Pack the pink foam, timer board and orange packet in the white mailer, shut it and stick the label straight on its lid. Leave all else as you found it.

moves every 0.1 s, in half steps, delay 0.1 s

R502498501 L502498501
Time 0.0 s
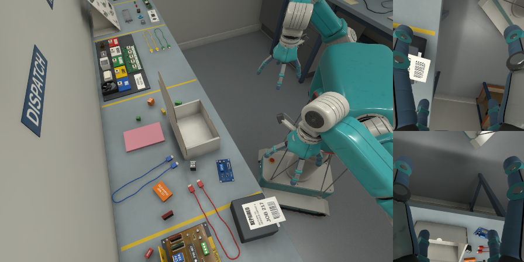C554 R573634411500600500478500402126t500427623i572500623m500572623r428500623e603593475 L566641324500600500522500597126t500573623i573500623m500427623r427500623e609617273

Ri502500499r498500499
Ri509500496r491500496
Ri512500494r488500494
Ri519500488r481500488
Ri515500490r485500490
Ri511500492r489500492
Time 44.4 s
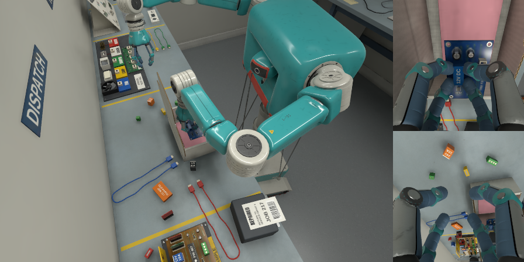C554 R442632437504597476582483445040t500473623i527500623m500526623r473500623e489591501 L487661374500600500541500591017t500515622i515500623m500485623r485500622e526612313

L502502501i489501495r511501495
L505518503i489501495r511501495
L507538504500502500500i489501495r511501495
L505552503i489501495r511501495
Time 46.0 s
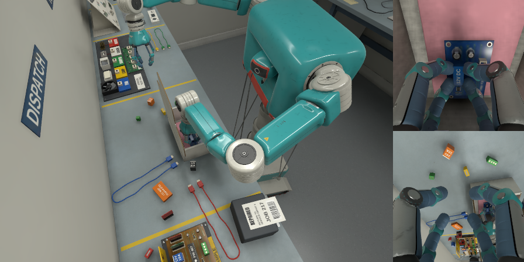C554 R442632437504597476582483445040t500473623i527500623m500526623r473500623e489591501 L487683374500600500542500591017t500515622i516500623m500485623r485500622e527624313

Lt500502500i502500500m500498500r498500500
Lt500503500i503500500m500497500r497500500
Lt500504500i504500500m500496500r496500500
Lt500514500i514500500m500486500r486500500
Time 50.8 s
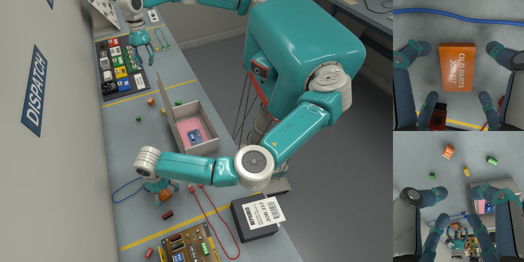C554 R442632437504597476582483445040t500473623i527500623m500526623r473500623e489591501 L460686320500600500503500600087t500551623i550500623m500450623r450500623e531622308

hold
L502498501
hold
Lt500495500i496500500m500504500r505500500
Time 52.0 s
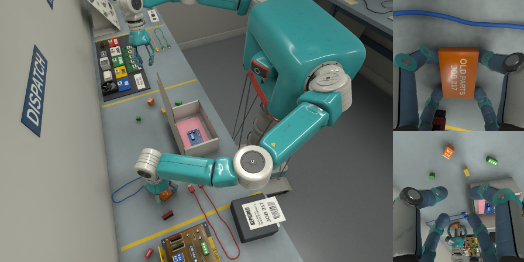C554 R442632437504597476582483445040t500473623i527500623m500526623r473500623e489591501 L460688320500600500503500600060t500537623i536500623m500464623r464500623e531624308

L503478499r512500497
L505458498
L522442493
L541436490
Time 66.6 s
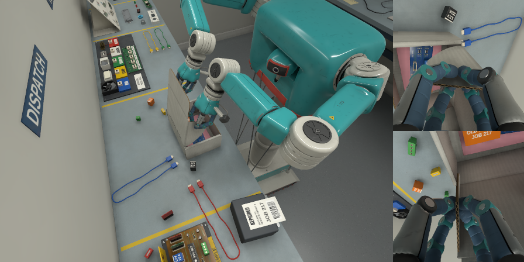C554 R479647406454588489450464421003t500491622i506500623m500507622r492500623e494581481 L496645362457588480481469407000t500507623i510500621m500494622r492500621e557601312

R529528510492490534500 L529532510486510531500
R526528511494486533500e497508492 L526534507483514529500t500485491i488501493m499518488r515501491e510520489
R521528511496482534500e499512484 L523534503479518527500i488501493m499518488r515501491e507518490
R516526513501480534500 L521532499479520523500i488501493m499518488r515501491
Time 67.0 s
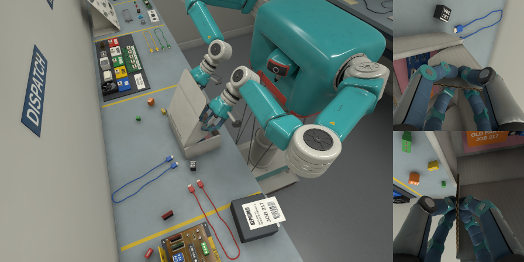C554 R484653409435573480467449421003t500491622i506500623m500507621r492500623e494582480 L501650363436573475484455412000t500507623i510500621m500494622r492500621e560605309

R514522512505478530500t500510494i479500486m499485491r520500486 L520530497479520519500i488501493m499518488r515501491
R509512505504486518500 L511518497486514511500i489502494m498518488r514501491
L504510497i490502494m498519488r514501491
R501498498501498503500 Lt499485490i491502494m498519487r514501491
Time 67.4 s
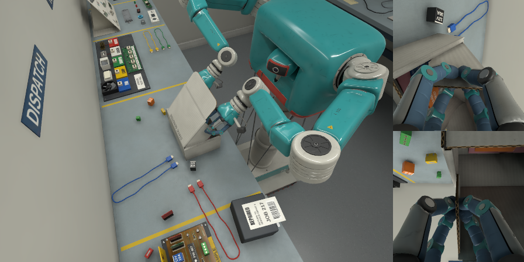C554 R487657411426562473485446418003t500491622i506500623m500507622r492500623e494585477 L504654363425561475481443420001t500507623i509500621m500493623r492500621e562608307

L501504498i491502495m498519488r514501492
R499496497 Lt499485490i491502495m498519487r514501491
Rt500508496i484500490m499489494r516500491 Lt499485490i491502495m498519487r514501491
Rt500503499i494500497m500496498r506500497 Lt499485490i491502495m498519487r514502491
Rt500499500i501500500m500501500r499500500 Lt499485490i491502495m498519487r514502491
Rt500498500i502500500m500502500r498500500 Lt499485490i491502495m498519487r514502491
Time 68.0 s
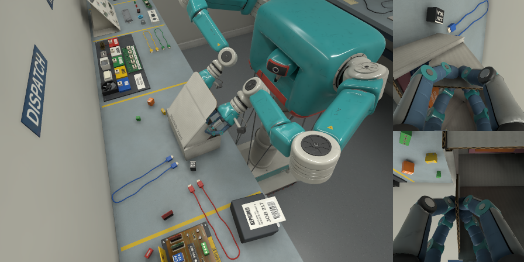C554 R487657411426562473485446417004t500490623i506500623m500508622r492500623e494585477 L504654363425561475481443420001t500507623i509500621m500493623r492500621e562609307

Rt500497499i503500499m500503499r497500499 Lt499485490i492502495m497519487r514502491
Rt500496499i504500499m500504499r496500499 Lt499484490i492502495m497519487r514502491
Rt500487499i517500499m500514500r487500499 Lt499484491i492502496m497519487r514501491
Rt500482500i521500500m500519501r478500499 Lt499484491i492502496m497519487r514501491
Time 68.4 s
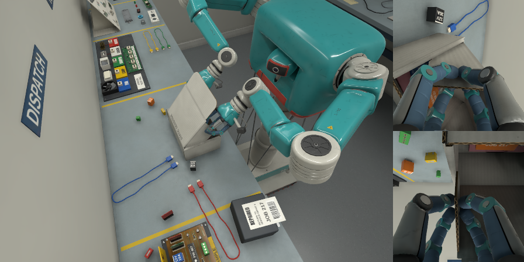C554 R486656411426561472486446417013t500485622i510500623m500512621r487500623e494585477 L504654363425561475481443420001t500507623i509500621m500493623r492500621e562609307

Rt500487501m500516502r482500500 Lt499484490i492502496m497519487r514501491
Ri510500501r490500501 Lt499484490i492502496m497520487r514501491
Rr498500501 Lt499484490i492502496m497520487r514501491
Lt499484490i492502496m497520487r514501491
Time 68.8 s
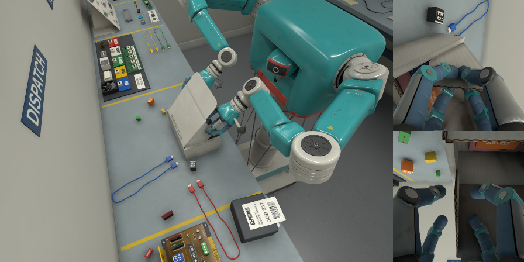C554 R486656411426561472486446417045t500470623i529500623m500529623r469500623e494585477 L504654363425561475481443420001t500507623i509500621m500493623r492500621e562609307

R504496502 Lt499484490i492502496m497520487r514501491
R517486506 Lt499484490i492501496m497520487r515501491
R529472513501500498500 Lt499484490i492501496m497520487r515501491
R532464525504500493500 Lt499484490i493501496m497520486r515501491
R527462534509500487500 Lt499484490i493501496m497520486r515501491
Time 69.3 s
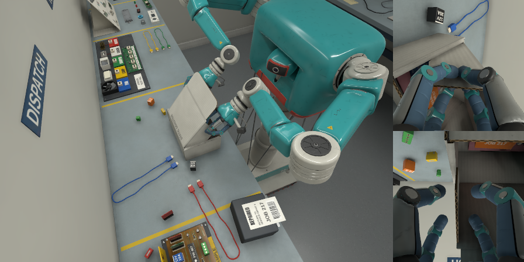C554 R490654412426562473486446417046t500470623i530500623m500529623r470500623e494583478 L504654363425561475481443420001t500507623i509500621m500493623r492500621e562609307

R522464540515502479500 Lt499484490i493501496m497520486r515501491
R517466542518502473500e513454549 Lt499484490i493501497m497520487r515501491
R514462543520502470500 Lt499484490i493501497m496520487r515501491
R511458544520502470500 Lt499484489i493501496m496520486r515501490
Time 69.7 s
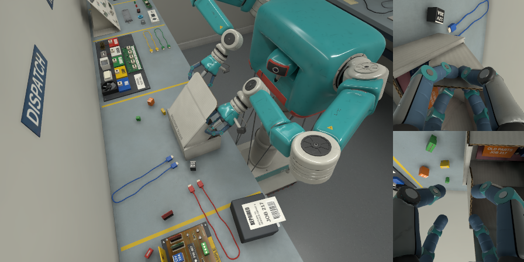C554 R495647421436574480478457412046t500470623i530500623m500529623r470500623e496575487 L504655363425561475481443420001t500507623i509500621m500493623r492500621e562609307

R508446540518502469500 Lt499484489i493501496m496520486r515501490
R506434528518502469500 Lt499484490i493501497m496520486r515501491
R501418503516504468500 Lt499484490i494501497m496520486r515501491
R496410473516504470500 Lt499484490i494501497m496520486r515501491
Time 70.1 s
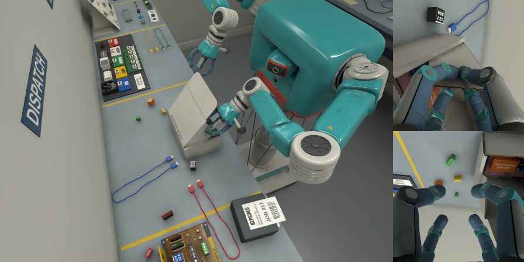C554 R497636429455589492469476408046t500470623i530500623m500529623r470500623e500567498 L504655363425561475481443420001t500507623i509500621m500493623r492500621e562609307

R499420445510504476500 Lt499484490i494501497m496520486r515501491
R505438424505504482500 Lt499484490i494501497m496520486r515501491
R514462411497504487500e513488419 Lt499484490i494501497m496520486r515501491
R523488406491504495500 Lt499484490i494501497m496520486r515501491
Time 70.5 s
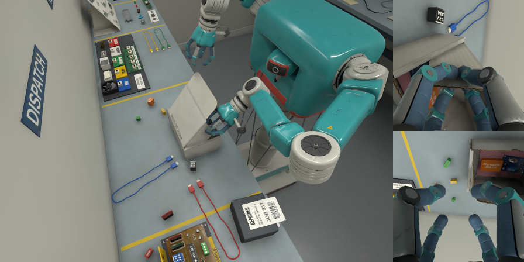C554 R497619419472596500463489408046t500470623i530500623m500529623r470500623e502562490 L504655363425561475481443420001t500507623i509500622m500493623r492500621e562609307

R526510405485504503500 Lt499484490i494501497m496521486r515501491
R522526410483502507500 Lt499484489i494501497m496521485r515501490
R510538424487500507500 Lt499484489i494501497m496521485r515501490
R499542441494500504500 Lt499484489i495501497m496521485r515501490
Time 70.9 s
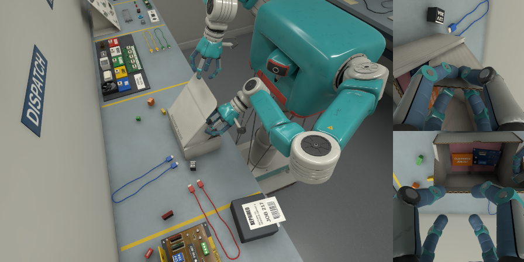C554 R501621398472596492461481410046t500470623i530500623m500529623r470500623e505563473 L504655363425561475481443420001t500507623i509500622m500493623r492500621e562609307

R492540460 Lt499484489i495501497m496521485r515501490
R486534475 Lt499484489i495501497m496521485r515501490
R490520488 Lt499484490i495501498m496521486r515501491
Lt498484490i495501498m496521486r515501491
